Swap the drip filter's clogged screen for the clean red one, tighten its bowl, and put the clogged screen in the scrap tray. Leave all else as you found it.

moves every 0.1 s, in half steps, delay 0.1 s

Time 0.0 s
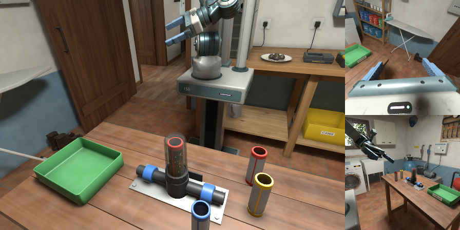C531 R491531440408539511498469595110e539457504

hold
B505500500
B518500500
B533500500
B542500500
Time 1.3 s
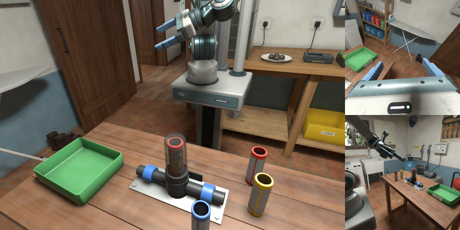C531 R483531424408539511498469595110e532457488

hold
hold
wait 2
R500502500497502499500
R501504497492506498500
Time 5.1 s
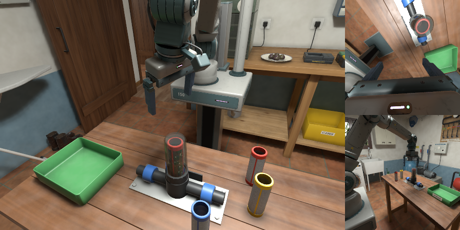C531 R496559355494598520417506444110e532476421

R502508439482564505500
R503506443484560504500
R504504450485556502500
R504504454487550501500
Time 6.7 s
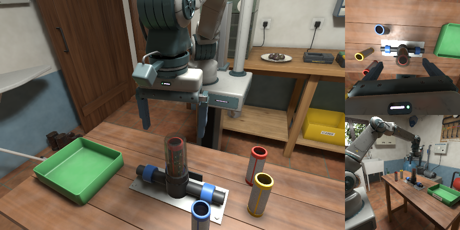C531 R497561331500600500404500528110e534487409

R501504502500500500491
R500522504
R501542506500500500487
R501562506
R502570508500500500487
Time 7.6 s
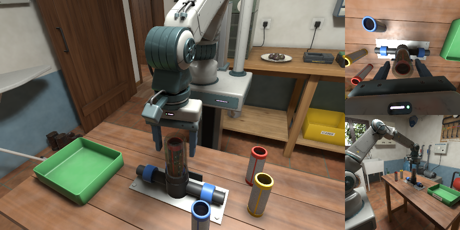C531 R498580334500600500404500528070e536490406

R502518503
hold
hold
R500500500500500500460
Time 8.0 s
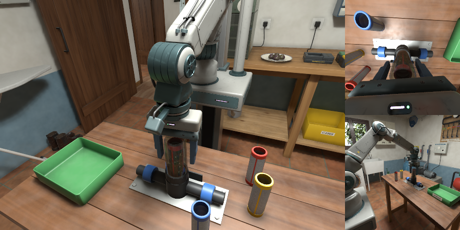C531 R498584334500600500404500528070e536492405

R498500501500500500460
R498500501500500500460
R500498500500500500460
R500498500500500500490
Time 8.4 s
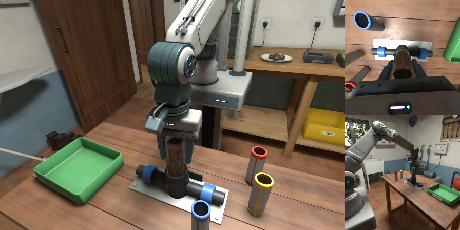C531 R498585334500600500404500528053e536492405

R500498500500500500490
R500498500500500500490
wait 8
R500496500500472500500
R500496500500440500500
R500496500500410500500
R500496500500396500500
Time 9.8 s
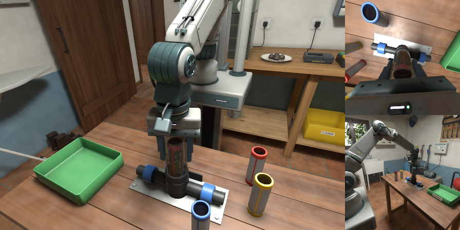C531 R498584334500600500400500493053e534490406

R500496500500388500500
R500496500500388500500
R502496499500388500500
R503496501500388500500
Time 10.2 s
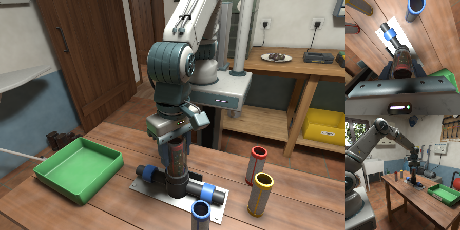C531 R498584334500600500427500431053e529489407

R503496501502388499500
R503494501502388499500
R501494502502388499500
R501494502502388499500
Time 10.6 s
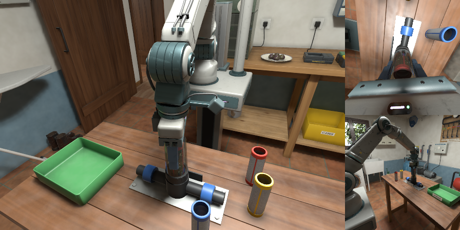C531 R498584334499600500507500400053e521487410

R502494503502390499500
R502494503502390499500
R502494503502388499500
R502494503502388499500
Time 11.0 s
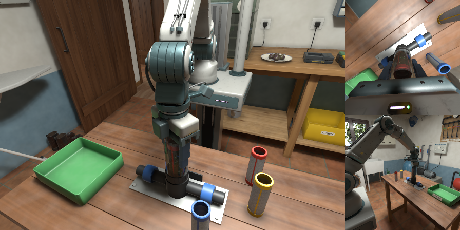C531 R498584334499600499569500427053e517487411

R502494503502388499500
R502494503502388499500
R500494504503388501500
R500494504503388501500
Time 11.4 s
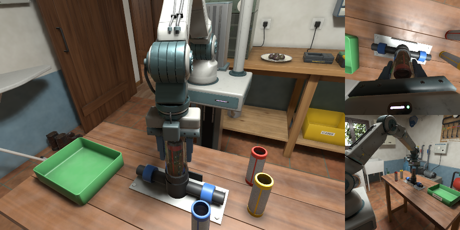C531 R498584334500600499600500498053e510487412

R500494504501388502500
R500492504500388500500
R500492504500388500500
R500492504500390500500
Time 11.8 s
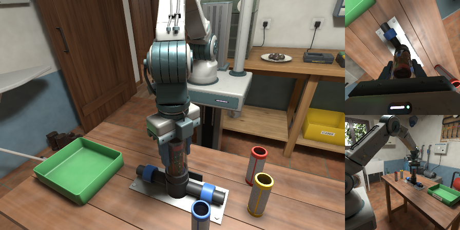C531 R498584334500600500565500576053e502489414

R499492503500390500500
R497492504500388500500
R497492504500388500500
R497492504500388500500
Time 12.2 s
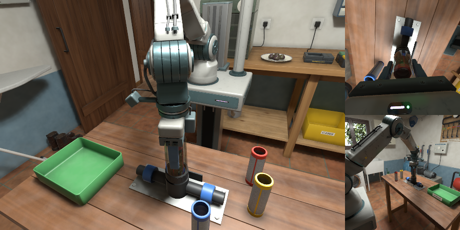C531 R498584334500600500502500600053e498490414

R499492503500388500500
R499492503499388498500
R498492501499388498500
R498490501499392498500
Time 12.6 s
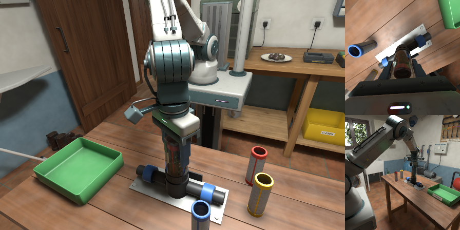C531 R498583334500600501430500572053e492493415

R498490501497406499500
R498490501497426499500
R498490501497456499500
hold
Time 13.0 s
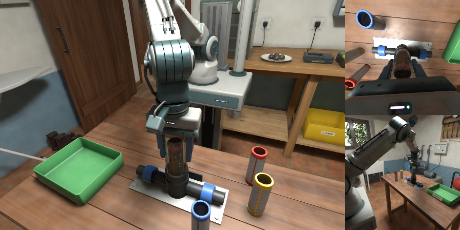C531 R498583334499600501402499519053e487496416

hold
hold
R500492500499502498512
hold
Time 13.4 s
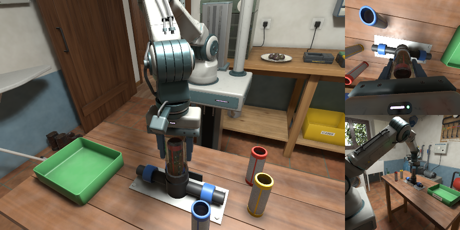C531 R498583334499600500401499516055e486496416

R501496502
R501502502
R501502502500516500500
R501500502500542500500
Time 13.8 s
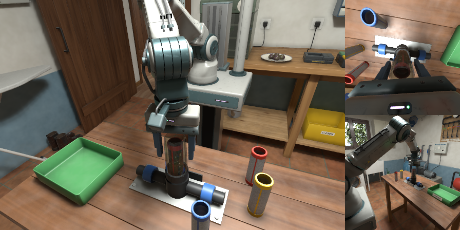C531 R498582334500600500401500517065e486495416

R500500500500572500500
R500502500500594500500
R500502500500608500500
R500500500500612500500
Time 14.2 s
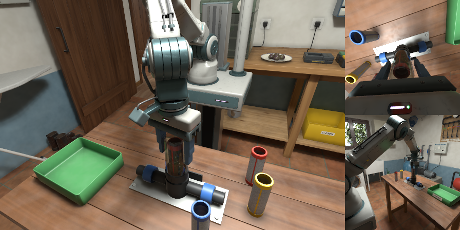C531 R498582334500600500424500565065e490493416

R500500500502612499500e525490495
R500500500502612499500
R500500500501612502500
R500498500501610502500
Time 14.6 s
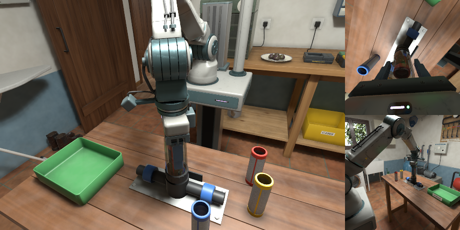C531 R498583334500600500493500600065e495491415

R500498500500610500500
R498500501500612500500
R500500500500612500500
R502500499500612500500
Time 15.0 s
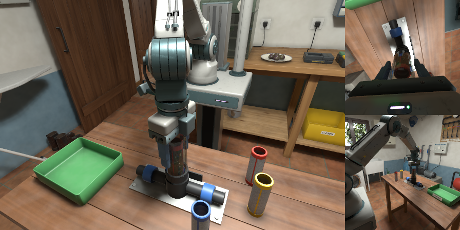C531 R498583334500600500565500576065e502488414

R500500500502612499500
R498502501502612499500
R500500500500610500500
R501500502501610502500
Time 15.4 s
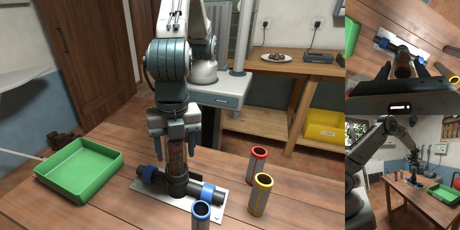C531 R498583334500600500600500497065e510487412

R500500500500612500500
R500500500500612500500
R500500500500612500500
R500500500500610500500
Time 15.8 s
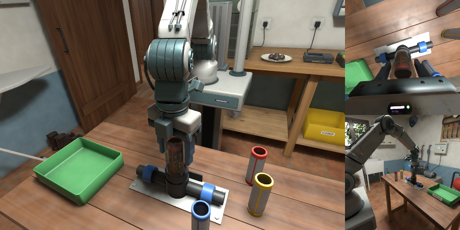C531 R498583334500600500569500427065e516487411

R500500500500612500500
R500500500500612500500
R500500500500612500500
R500500500500610500500
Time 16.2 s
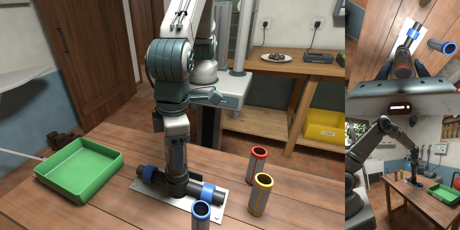C531 R498583334500600500507500400065e521487410

R500500500500610500500
R501500502500612500500
R501502502501612502500
R500500500501612502500
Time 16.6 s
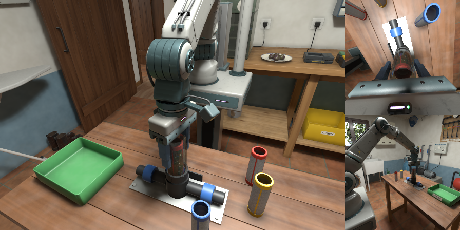C531 R498583335500600500427500432065e529488408

R499500498500610500500
R500500500498610501500
R498502501500602500500
R500500500500586500500
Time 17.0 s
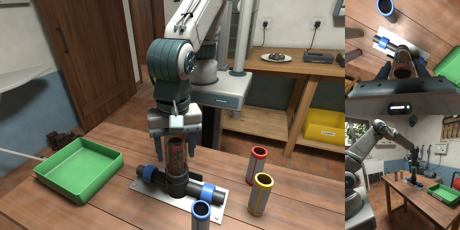C531 R498583334500600500400500493065e533490407

R500500500500560500500
hold
R500500500500508500500
hold
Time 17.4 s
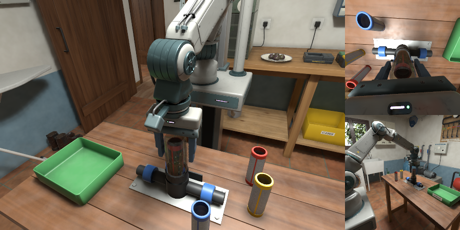C531 R498583334500600500404500527065e537492405

R498500501500500500460
R501500502500498500460
R500498500500500500460
R500498500500500500490
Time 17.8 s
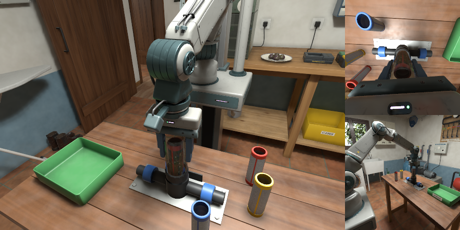C531 R498583334500600500404500528053e537492405

R500498500500484500490
R500498500500456500490
R500498500500426500500
R500498500500406500500
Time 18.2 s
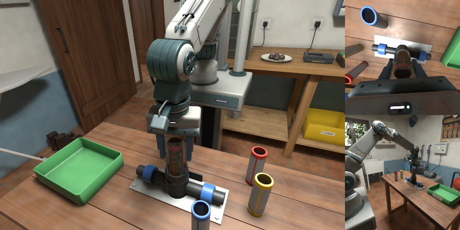C531 R498583334500600500400500501053e535491406

R500498500500394500500
R500498500500390500500
R501498502500388500500
R501498502500388500500
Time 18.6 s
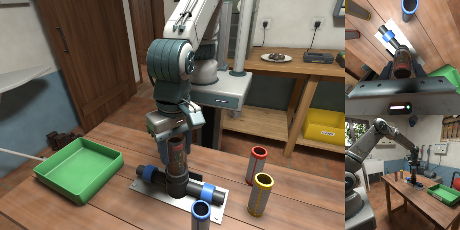C531 R498583334500600500421500439053e530489407

R501498502500388500500
R501498502500388500500
R501498502500388500500
R501496502500388500500
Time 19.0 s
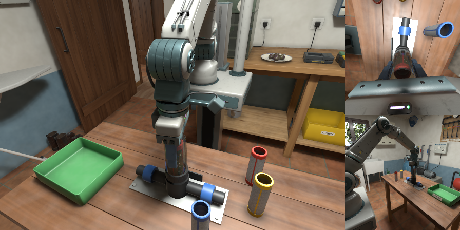C531 R498583334500600500497500400053e523487410

R501496502502388499500
R501496502502388499500
R501496502502388499500
R501496502502388499500
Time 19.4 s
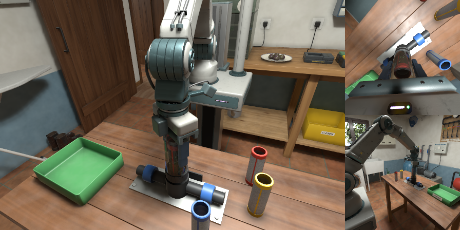C531 R498583334500600499562500421053e518487411

R501496502502390499500
R501496502502390499500
R501496502500388500500
R501496502500388500500
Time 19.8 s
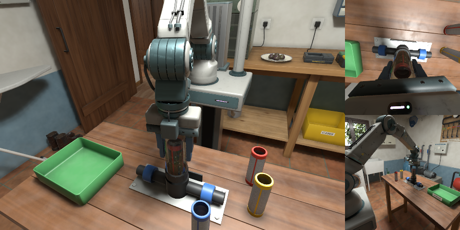C531 R498583334500600500599500488053e512487412

R501496502500388500500
R499496503500388500500
R499494503500388500500
R499494503500388500500
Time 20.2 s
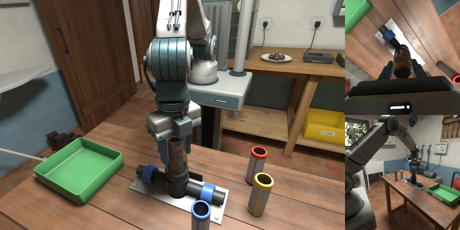C531 R498582334500600500579500562053e506488413

R499494503500388500500e463510507
R501494502500388500500
R501494502500390500500
R501494502499390498500
